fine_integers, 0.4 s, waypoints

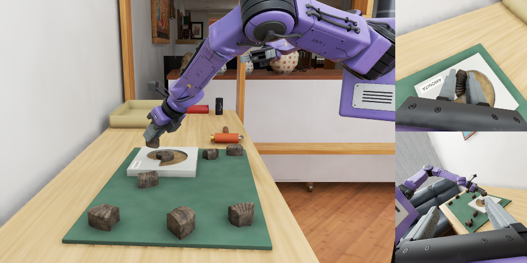R 488 -160 323, 1 100 -7, 98 -2 -18, 94. L 627 317 104, 69 -14 -71, -21 -98 -1, 24. Camera 25 1075 371, 49 -84 -26, -86 -50 0
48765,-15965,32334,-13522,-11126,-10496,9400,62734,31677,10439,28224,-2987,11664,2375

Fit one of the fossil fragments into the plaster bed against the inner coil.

48681,-15941,32383,-13510,-11137,-10495,9400,62715,31702,7345,28162,-3028,11677,0
